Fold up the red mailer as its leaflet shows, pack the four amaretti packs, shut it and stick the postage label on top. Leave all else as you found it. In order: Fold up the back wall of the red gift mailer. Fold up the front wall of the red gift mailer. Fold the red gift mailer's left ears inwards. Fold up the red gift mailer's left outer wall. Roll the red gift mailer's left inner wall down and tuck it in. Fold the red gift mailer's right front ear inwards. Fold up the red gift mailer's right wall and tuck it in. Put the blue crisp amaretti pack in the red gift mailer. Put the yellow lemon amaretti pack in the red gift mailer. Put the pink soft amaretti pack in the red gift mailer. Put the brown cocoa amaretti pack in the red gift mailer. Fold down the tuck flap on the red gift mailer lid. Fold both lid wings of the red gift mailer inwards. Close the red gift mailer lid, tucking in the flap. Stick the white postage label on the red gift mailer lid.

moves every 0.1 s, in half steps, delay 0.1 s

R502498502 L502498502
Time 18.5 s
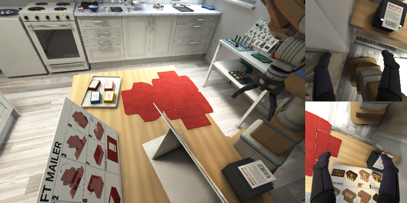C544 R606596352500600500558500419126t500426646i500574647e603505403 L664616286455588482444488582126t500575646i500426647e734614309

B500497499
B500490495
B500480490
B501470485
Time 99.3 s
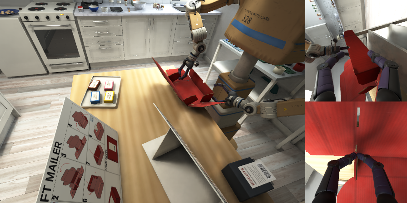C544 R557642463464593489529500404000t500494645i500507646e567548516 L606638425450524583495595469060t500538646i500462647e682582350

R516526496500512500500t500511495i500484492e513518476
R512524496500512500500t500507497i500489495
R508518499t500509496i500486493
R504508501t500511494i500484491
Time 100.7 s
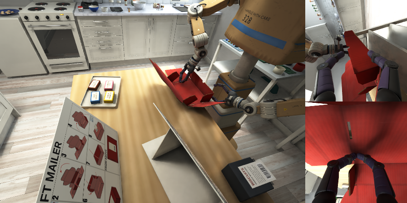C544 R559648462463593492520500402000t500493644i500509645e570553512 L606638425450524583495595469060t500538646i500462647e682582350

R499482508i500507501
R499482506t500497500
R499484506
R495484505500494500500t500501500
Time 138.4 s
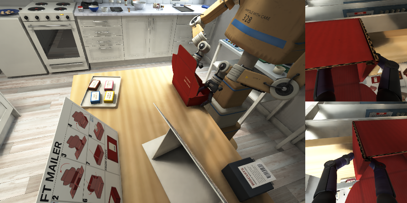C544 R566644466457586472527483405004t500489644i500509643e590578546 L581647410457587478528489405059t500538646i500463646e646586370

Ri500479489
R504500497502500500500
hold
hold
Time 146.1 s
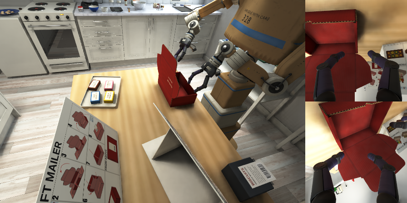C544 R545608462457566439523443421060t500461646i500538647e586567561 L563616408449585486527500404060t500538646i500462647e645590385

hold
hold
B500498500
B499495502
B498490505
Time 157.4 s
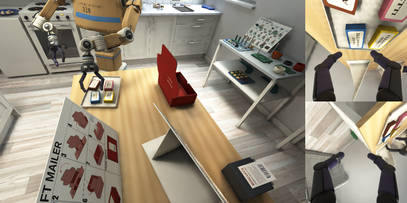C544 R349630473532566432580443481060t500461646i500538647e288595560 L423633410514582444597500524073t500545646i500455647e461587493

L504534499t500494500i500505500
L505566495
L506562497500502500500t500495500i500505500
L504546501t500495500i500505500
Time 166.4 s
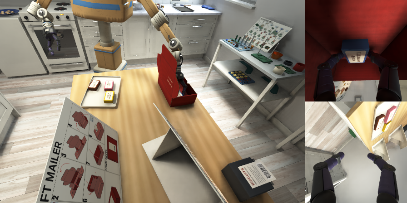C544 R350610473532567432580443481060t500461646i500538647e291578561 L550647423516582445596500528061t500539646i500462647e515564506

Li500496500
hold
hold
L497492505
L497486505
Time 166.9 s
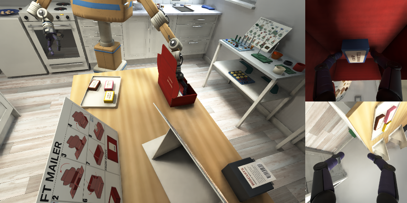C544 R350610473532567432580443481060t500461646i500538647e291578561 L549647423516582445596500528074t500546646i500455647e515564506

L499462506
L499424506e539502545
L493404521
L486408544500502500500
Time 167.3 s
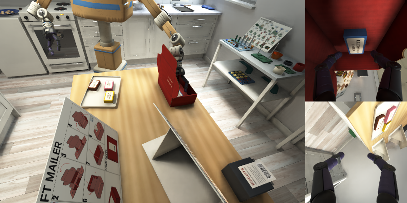C544 R350610473532567432580443481060t500461646i500538647e291578561 L549636423516582445596500528074t500546646i500455647e520565513

L480428568500504500500
L475452589500504502500
L470474599500504502500e536498594
L468486602500506502500e522504594
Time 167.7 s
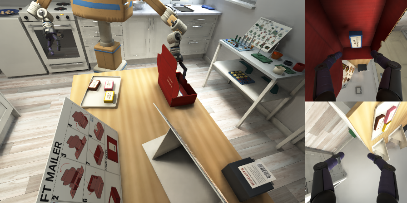C544 R350610473532567432580443481060t500461646i500538647e291578561 L545624439515582444596500526074t500546646i500455647e532564531

L467494606
L469498606500504502500
L467500606502504502500
L465502604502504500500
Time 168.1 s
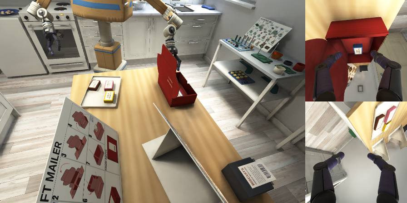C544 R350610473532567432580443481060t500461646i500538647e291578561 L538623461513582444597500523074t500546646i500455647e535565553

L456504597500504500500
L442504589500506502500
L427504565500506502500
L408506536500506500500
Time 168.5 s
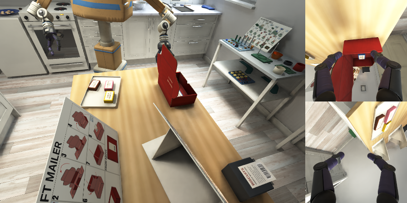C544 R350610473532566432580443481060t500461646i500538647e291578561 L527624480511582444598500519074t500546646i500455647e530567573

L402506504500506500500
L399504474500506502500
L406502455500506502500
L415502444
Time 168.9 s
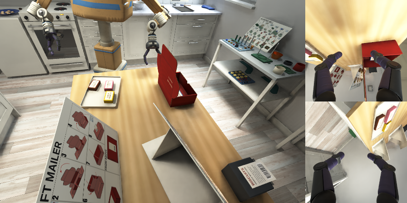C544 R350610473532567432580443481060t500461646i500538647e291578561 L506625479509582443599500516074t500546646i500455647e526573571

L418500435500504500500e484532375
L423498430500506500500e475522370
L424498426e473508369
L428500426e462502380
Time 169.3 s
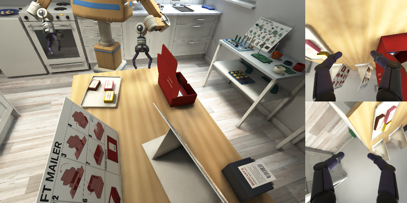C544 R350610473532567432580443481060t500461646i500538647e291578561 L488626464507582443599500513074t500546646i500455647e523579546

L430498423500504502500e447504401
L428498424e437510418
L426498422500504502500e435508427
L426498424500504500500e439498432
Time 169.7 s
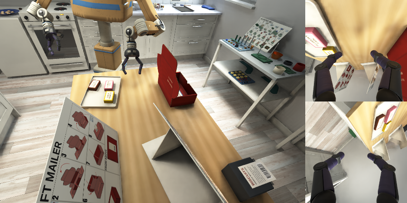C544 R350610473532567432580443481060t500461646i500538647e291578561 L473627447506582443599500511074t500546646i500455647e513581524

L428496424500504500500
L428498424498504502500
L428500426498504502500
L428502424
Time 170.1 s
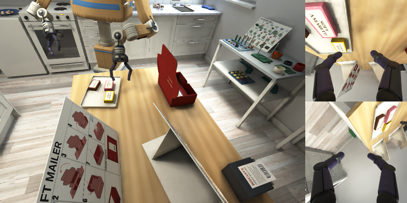C544 R350610473532567432580443481060t500461646i500538647e291578561 L458627429505582444600500509074t500546646i500455647e500579509

L431508427498504502500
L436520435
L455520452
L479508479496502501500
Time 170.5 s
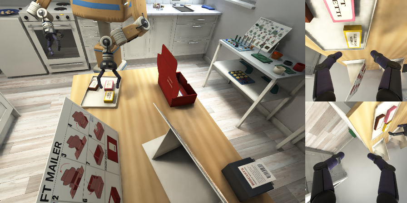C544 R350610473532567432580443481060t500461646i500538647e291578561 L444631414504583444600500507074t500546646i500455647e485572497

hold
hold
hold
hold
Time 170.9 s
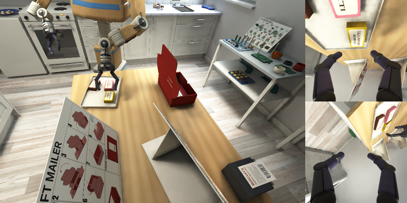C544 R350610473532566432580443481060t500461646i500538647e291578561 L442631412504582443600500506074t500546646i500455647e482571495

hold
L499498504
hold
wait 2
L501534504t500495500i500505500
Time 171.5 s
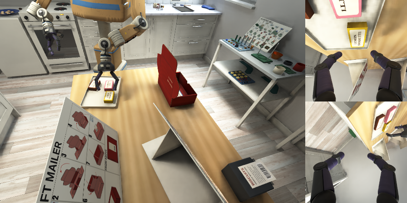C544 R350610473532566432580443481060t500461646i500538647e291578561 L442632412504582443600500506074t500546646i500455647e482571495

L499566506
L501564506t500495500
L503544504t500495500i500505500
L503522504t500495500i500505500
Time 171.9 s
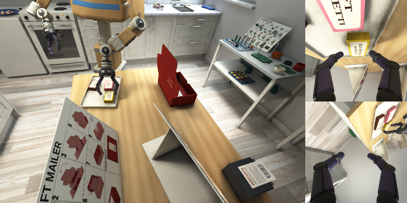C544 R350610473532567432580443481060t500461646i500538647e291578561 L442642413504582443600500506065t500541646i500459647e479572496

Lt500495500i500505500
Lt500495500i500505500
Lt500495500i500505500
Lt500495500i500505500
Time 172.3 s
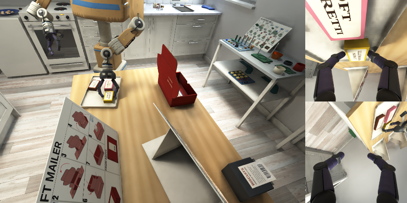C544 R350610473532566432580443481060t500461646i500538647e291578561 L442645413503582443600500506054t500535646i500465647e478573497

Lt500495500i500506500
Lt500499500i500502500
Lt500494498i500510497
Lt500488497i500519495
L500490502t500483495i500524492
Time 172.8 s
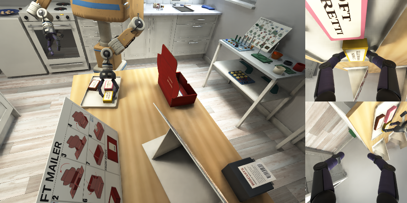C544 R350610473532566432580443481060t500461646i500538647e291578561 L442645413503582443600500506046t500532646i500469647e478573497

L498452502i500523493
L501410504t500483495i500523493
L503390504
L502384502502498500500
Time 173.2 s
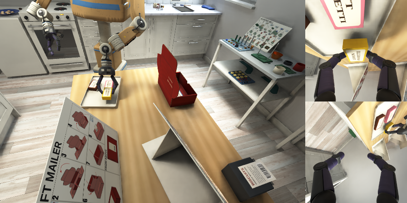C544 R350610473532566432580443481060t500461646i500538647e291578561 L441636413503582442600500506044t500530646i500470646e482572496

L502388500502498500500
L500388500500498500500
L502384502
L500384502502498500500
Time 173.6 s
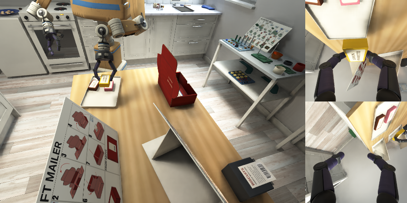C544 R350610473532567432580443481060t500461646i500538647e291578561 L442612413504582442600501507044t500530646i500470646e481570494

L504386501502496500500e419478484
L510386502500496498500e414482492
L529396508500496498500e429484500
L550402511502494498500e451484499
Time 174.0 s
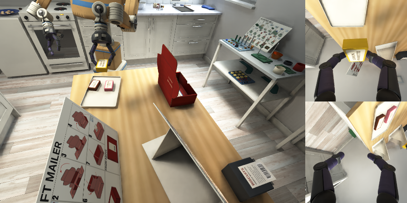C544 R350610473532567432580443481060t500461646i500538647e291578561 L443589412504582442600501509044t500530646i500470646e465567492

L571414514e477484495
L583428514500496498500
L595442512500494498500e514486488
L603454511500494498500e539500490
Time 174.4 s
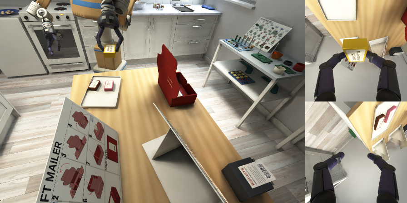C544 R349610473532566432580443481060t500461646i500538647e291578561 L457571414506582443599501511044t500530646i500470646e457564492

L605466513500494498500e556508494
L607472513e562506495
L607478513500496498500e560502495
L607484513500494498500e554496494
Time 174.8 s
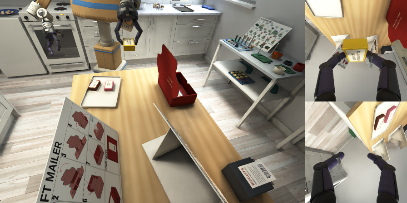C544 R350610473532566432580443481060t500461646i500538647e291578561 L479563416508582444599501514044t500530646i500470646e466564490

L607488515500494500500
L605492513498496500500
L609496514498494498500
L607502515500494498500
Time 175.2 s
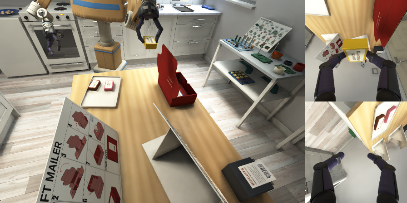C544 R350610473532566432580443481060t500461646i500538647e291578561 L503561418509582444598501517044t500530646i500470646e476562489

L605508513
L603514513500496498500
L599524514500494498500
L597538512500494498500
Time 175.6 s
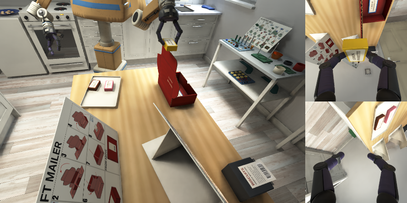C544 R350610473532566432580443481060t500461646i500538647e291578561 L526564421511582444598501520044t500530646i500470646e488560489

L585556512498494498500
L570572510498494498500
L550588509
L527596506500496500500
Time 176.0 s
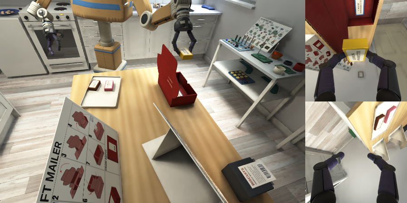C544 R350610473532567432580443481060t500461646i500538647e291578561 L545576422513582444597501524044t500530646i500470646e500563495

L509604505
L499606504
L495608505500498498500
L495608505498496498500
